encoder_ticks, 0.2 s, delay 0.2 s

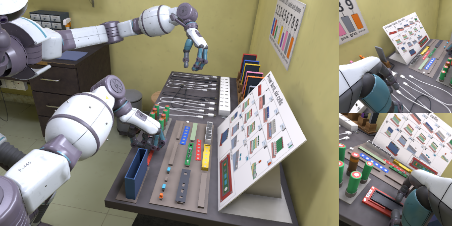R joints 113 36 -80 126 44 -96 86, 669 -11 9, 2 1 -100, 100 -4 2, 11, tips 24 36 133, 26 78 135, 9 56 78. L joints 115 70 -60 86 110 -77 -11, 758 445 171, -17 -26 -95, -85 53 0, 30, tips 21 -33 153, 30 -83 155, 6 -83 155. Torso joints 273. Base. Camera 855 -712 578, -14 86 -50, 98 18 4
3336,2461,1136,3479,2547,957,3023,11,24,36,133,26,78,135,9,56,78,3351,2844,1368,3030,3299,1171,1928,30,21,-33,153,30,-83,155,6,-83,155,273,0,0,2048

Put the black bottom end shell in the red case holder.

3336,2461,1136,3479,2547,957,3023,14,24,34,133,26,80,135,9,56,78,3351,2844,1368,3030,3299,1171,1928,30,21,-32,153,30,-83,155,6,-83,155,273,0,0,2048
